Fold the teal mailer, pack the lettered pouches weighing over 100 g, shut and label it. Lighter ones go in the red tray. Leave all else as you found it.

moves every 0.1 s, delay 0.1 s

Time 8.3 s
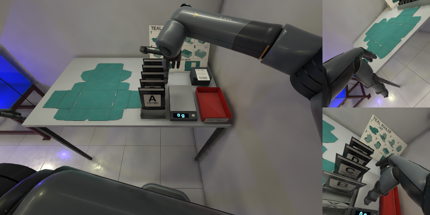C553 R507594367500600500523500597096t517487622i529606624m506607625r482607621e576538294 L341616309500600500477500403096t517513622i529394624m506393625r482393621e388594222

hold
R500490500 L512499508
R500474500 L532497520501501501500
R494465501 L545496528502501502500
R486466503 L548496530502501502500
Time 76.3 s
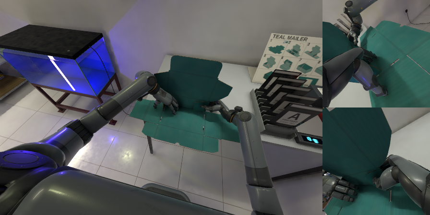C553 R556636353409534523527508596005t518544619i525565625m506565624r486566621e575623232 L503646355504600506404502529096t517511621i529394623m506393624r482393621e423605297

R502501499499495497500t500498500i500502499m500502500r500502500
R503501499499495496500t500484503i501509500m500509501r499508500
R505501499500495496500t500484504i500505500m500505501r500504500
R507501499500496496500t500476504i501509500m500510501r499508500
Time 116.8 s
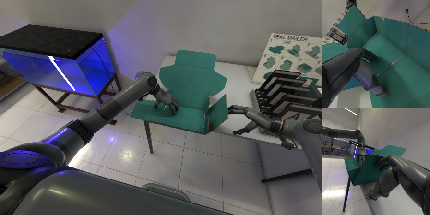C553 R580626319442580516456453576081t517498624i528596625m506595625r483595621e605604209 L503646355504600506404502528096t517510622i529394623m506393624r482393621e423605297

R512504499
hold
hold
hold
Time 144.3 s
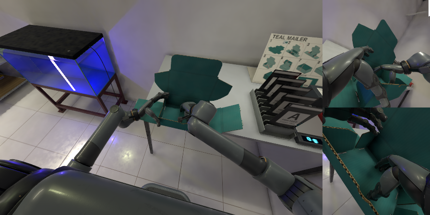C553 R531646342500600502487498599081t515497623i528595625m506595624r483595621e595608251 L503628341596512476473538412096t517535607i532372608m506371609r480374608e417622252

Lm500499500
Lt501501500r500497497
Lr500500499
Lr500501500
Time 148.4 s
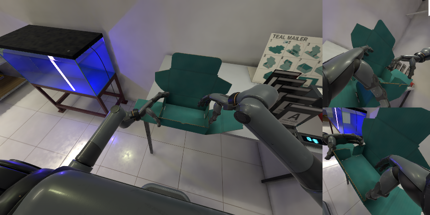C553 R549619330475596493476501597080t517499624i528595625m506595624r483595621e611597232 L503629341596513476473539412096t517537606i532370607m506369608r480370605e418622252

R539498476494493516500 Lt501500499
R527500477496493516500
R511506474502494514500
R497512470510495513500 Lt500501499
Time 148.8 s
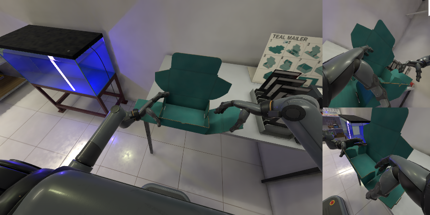C553 R568617317453586482465501594080t517498624i528595625m506595624r483595621e614593218 L503629341596513476473539412096t518536607i532370607m506369608r480370604e418622251

R490519464514495512500
R488525460515496511500 Lt499502498
R487529462514496511500
R488530467514496511500 Lt499501499
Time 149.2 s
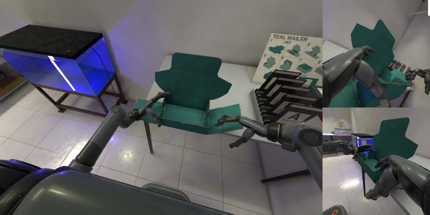C553 R564624302439579494461477589080t517498624i528595625m506595624r483595621e604600197 L503629341596513476473539412096t518536607i532370607m506369608r480370604e418622252

R492528477512498509500
R497524486508501508500
R507520493501507505500
R516518497494513501500
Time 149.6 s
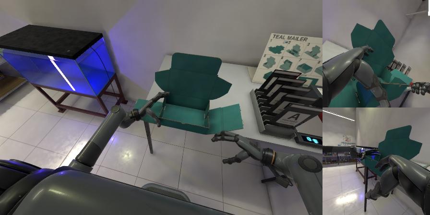C553 R561635292429570507464456582080t517498624i528595625m506595624r483595621e590606184 L503629341596513476473539412096t517537606i532370607m506369608r480370604e418622252

R526516499491516500500
R534515501491517500500 Lt499500500
R542513505490517500500 Lr500502502
R544512508491516500500
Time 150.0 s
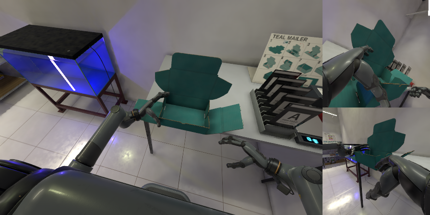C553 R571641291430570515484464592080t517498624i528595625m506595624r483595621e586604179 L503629341596513476473539412096t517537606i532370607m506369608r480370604e418622252

R529507507495510500500
R510503504
hold
Lt499500500
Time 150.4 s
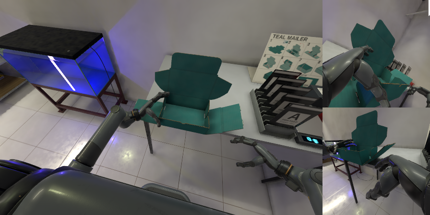C553 R583644293432571520498471596080t517498624i528595625m506595624r483595621e588603179 L503629341596513476473539412096t517537606i532370607m506369608r480370605e418622251

hold
Lt500499500
R500500501 Lr500502501
R499500500
hold
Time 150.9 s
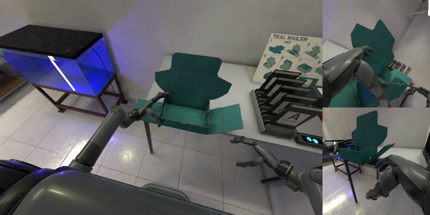C553 R583644293433571520498471596080t517498624i528595625m506595624r483595621e588603179 L503629341596513476473539412096t517536607i532370607m506369608r480370604e418622251

hold
hold
R503500517499500500500 Lt500501499
R506499533
R507498540499499499500
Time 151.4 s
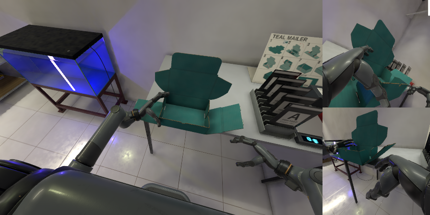C553 R584644295433571520498472596080t517498624i528595625m506595624r483595621e589604181 L503629341596513476473539412096t517536607i532370607m506369608r480369604e418622252

R505495538499498499500 Lr500503502
R494479529501497499500e517499522
R482462520503495498500
R475455517504494497500
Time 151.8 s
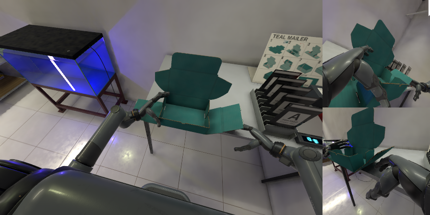C553 R585642308432572517496473596080t517498624i528595625m506595624r483595621e596606194 L503629341596513476473539412096t517537606i532370607m506369608r480370604e418622251

R474458517504493496500
R475471518505491496500
R475483517507490495500
R476492517509488494500
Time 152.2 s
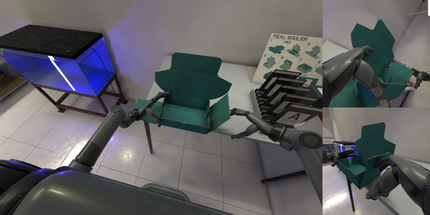C553 R575624316435574515485467593080t517498624i528594625m506595624r483595621e602604200 L503629341596513476473539412096t517537606i532370607m506369608r480370604e418622252

R477496516510487493500
R480498515511487493500 L499507502
R482499514511486493500i500501499
R485501513510486492500i500502499
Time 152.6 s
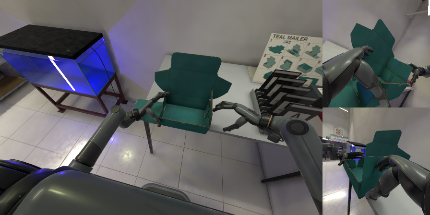C553 R564620323440579514462457582079t517498624i528593625m506595624r483595621e603606210 L503629341596513476473540412096t517537606i532370607m506369608r480370604e418622251

R487503512509487491500i500503499 Lr500502502
R489505511509487490500i500504500
R490507511509486489500t500502500i500502500m500498500r500498500
R490508511507486489500
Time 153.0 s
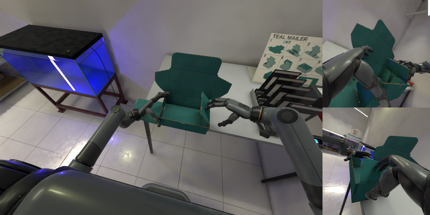C553 R559621327447583514444452567079t517498624i528593624m506595624r483595621e604607220 L503629341596513476473540412096t517537606i532370607m506369608r480370604e418622252

R491508511506487488500t500503500i500497500m500497500
R491509511505487488500t500504500r500497500
R491510510504486488500t500511501i499493501m500497501r500495500
R493511509502487489500t501521500i499487501m500494501 Lr500503502
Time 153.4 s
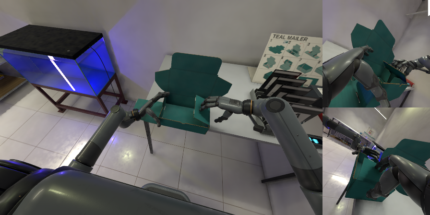C553 R556624331459590514424457549075t517501624i528593624m506591624r483593621e605605230 L503629341596513476473540412096t517537606i532370607m506369608r480369604e418622252

R495511508500489490500t501523498i499486500m500493500r500495500
R496511506499491491500t501528495i499483498m500490499
R497512505498493492500t499494500i500501499m500498500r500498500
R496514505497493493500t499489501m500499501r500496500
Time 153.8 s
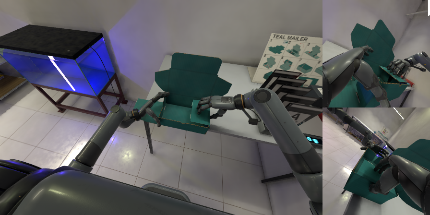C553 R553628334471595510411469532048t518519624i527582625m506585624r484587621e606602240 L503629341596513476473540412096t517537606i532370607m506369608r480370604e418622252

R496515505498493493500t498489500i500501500m500498501r501494500
R499514505500496493500t499495500m500496501 Lt500499500
R501512504502499493500t500502499i500500501m500499500r500498500 L500506501
R502511503504500493500t501505500i500498500m500499500r500495500 Lr500503502
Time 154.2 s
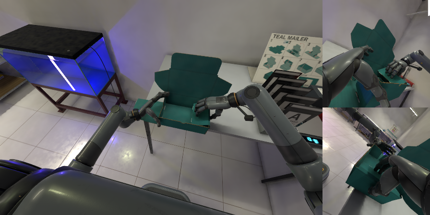C553 R553633335481598506405480523054t516511624i527581624m506582625r484581621e605601245 L503629341596513476473540412096t517536607i532370607m506369608r480370605e418622251

R503509504504499493500t501507500i500496500
R503509504504499493500t500506500i500495500m500498500r500495500 Lt500501499
R503507503505500493500t500505500i500495500m500497500r500497500
R503505501507500492500t500505500i500495500r500497500
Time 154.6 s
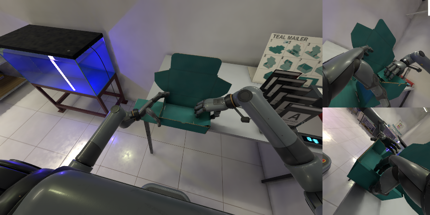C553 R554637336490599511403488521048t517516624i527580625m506581625r485577621e605601245 L503629341596513476473539412096t517535607i532370607m506369608r480370605e418622252

R503504500510500491500t500505499i500495499m500497499r500497500 Lt500501499r500502501
R502503499513501490500t500505499i500495499m500497499r500497500
R502502498515501489500i500495500m500497500r500497500
R503502497516501489500 Lr500501501
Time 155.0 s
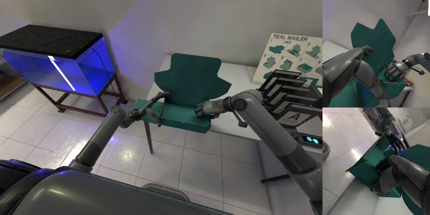C553 R555638337502597523402497521039t517521623i526576624m506578624r485573621e607601240 L503629341596513476473539412096t517536607i532370607m506369608r480371605e418622252

R503502497516500489500t500502500i500495500m500498500r500498500
R503502496516500489500t500503500i500495499m500498500r500498500
R504501496515501490500i500495499m500497500r500497500
R503501497509500494500t500502500i500495499
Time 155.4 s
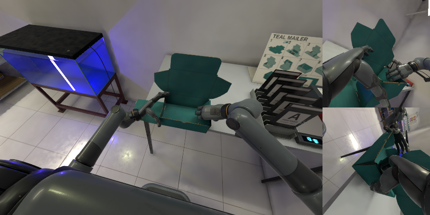C553 R557638335519586548403509523033t517525623i526575625m506574624r485570621e608602231 L503629341596513476473539412096t517536607i532370607m506369608r480370605e418622251

Rt500502500i500495500m500498500r500498500 Lr500501500
Rt500502500i500494500m500498500r500498500
Rt500502500
Rt500503500i499493499m500498500r500498500 Lr500500501
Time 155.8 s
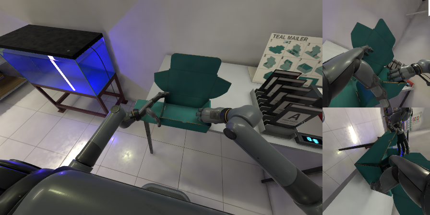C553 R557638335524580555404512524029t517527623i526573625m506572624r486567621e608603227 L503629341596513476473539412096t517536607i532370607m506369608r480371604e418622251

Rt500505499i499493498m500497499r500498500
Rt500506499i499492499r500498500
Rt500506499i499492499m500497500r500498500
R500500501t501505499
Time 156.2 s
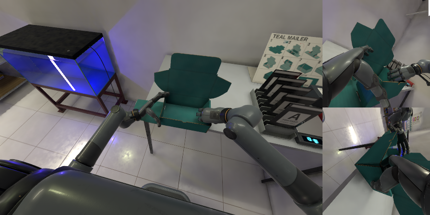C553 R557638335524580555404512524022t517531622i526569624m506569624r486565621e608603227 L503629341596513476473539412096t517536607i532370607m506369608r479369604e418622251

R500500501500500500500t501507498i499491498m500497500r500498500
Rt501509498i499490498m500496500r500497500
Rt501510497i499489497m500496499 Lr500502501
Rt501511497i499489497
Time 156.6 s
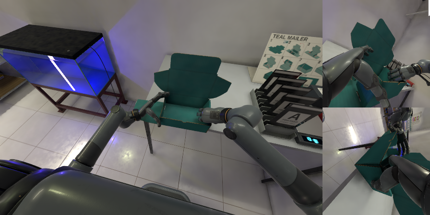C553 R557637335524580555404512524017t517533622i525568625m506565624r486562621e608603227 L503629341596513476473539412096t517536607i532370607m506369608r479369604e418622251

Rt501513496i499488497m500497499r500498500
Ri499488497m500497499
Rt501514495i499487496
Rt501513496i499488497
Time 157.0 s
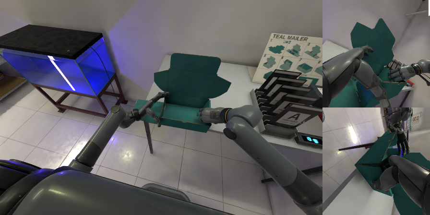C553 R557637335524580555404512524015t517534622i525566625m506564624r486560621e608603227 L503629341596513476473539412096t517536607i532370607m506369608r480370604e418622251

Rt501510498i499490498m500498500
Rt501508498i499492498m500499500
Rt501506498i500494498
Rt502513495i499490496m500498499 Lr500502501
Rt503520492i499485495m500496498
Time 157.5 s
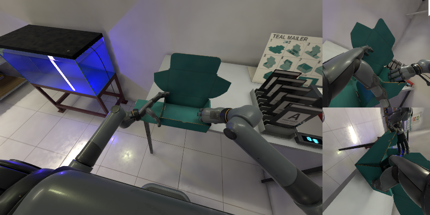C553 R557637335524580555404512524014t517534622i525565625m506563624r486560621e608603227 L503629341596513476473539412096t517536607i532370607m506369608r480370604e418622251

Rt503521491 L499503502t499500500i500501501m500501501r500503502
Rt503522491i499485495m500495498r500499500 L498496502t499500500
Ri499487496m500495499r500498500 L498489501t500499501m500501500r500502502
Rt502518493i499487496r500495498 L498485500i500501501m500501501
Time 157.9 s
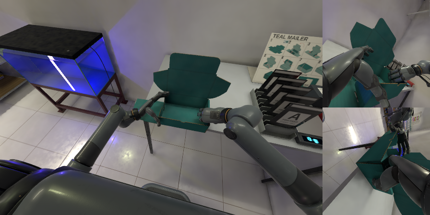C553 R557638334524580555404512524005t518539620i525561624m506561622r486560621e607603226 L503628341596513476473538412096t516536607i532371607m506370609r480371605e417622251

Rt502520492i499485495m500495499r500494498 L498484499r500501501
Rt502522491i499484494m500494498 L498486499500500499500t500494504i500504502m500502501
Rt503523490i499483494m500493498 L497487499501500498500t500488508i500507504m500505502r500503503
Rt503525488i499482493m500492497 L495488499502501498500t500499500i500501501m500502501r500501501
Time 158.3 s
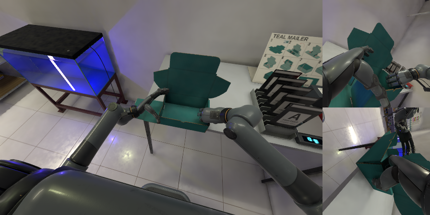C553 R557638334523580555404512524004t517539621i525560624m506560623r486558621e608603226 L502622341596512476473536411096t517534608i532373608m506371610r480372606e414620251

L493489499503501497500t500500502i500501503m500503504r500504504
Rt504527487i498481493 L492490499503500497500t500502501i500501502m500503503
L490490499503500497500t500496504i499505504m500504504r501505504
Rt504529485i498481491m500491496r500495498 L489490498503501497500t500496503i500503502m500501500r500504503
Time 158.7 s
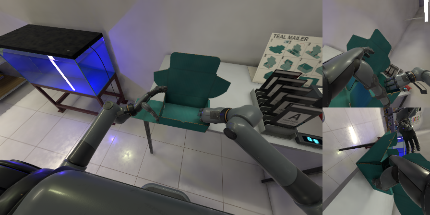C553 R557638334523580555404512524004t517539622i525560624m506559623r486558621e608603226 L499617340597510476474541412096t517530613i531376612m506375613r480376610e414620250

L488492499503501496500t500492504i500506503m500502500r501505504
Rt504530484i498480491 L487493499503501496500t500498501i500504503m500504503
L488495499t500499500i500504503
L494497499501500499500m500503503r500501500
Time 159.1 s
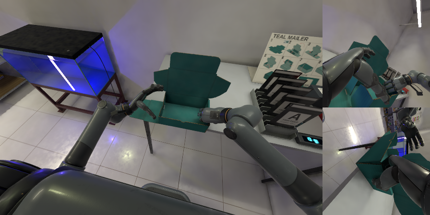C553 R557638334523580555404512524004t517539622i525560624m506559623r486558621e608603226 L494612340597506475475546415096t517524617i530382616m506379616r481382615e415621248

Lt500499500m500502502
Lt500492504i500507503m500504502
L500500500t500500499i500499500m500501501
Lt500502499i500498499
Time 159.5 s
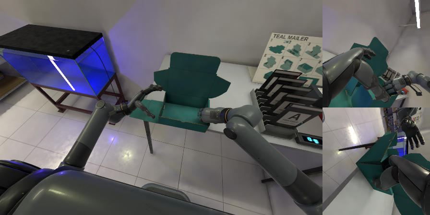C553 R557638334523580555404512523004t517539622i525560624m506559623r486558621e608603226 L493612339597505475475547415096t517520619i530387619m506383619r481383615e415621248

hold
R500499499 L499499499t500502499
hold
hold
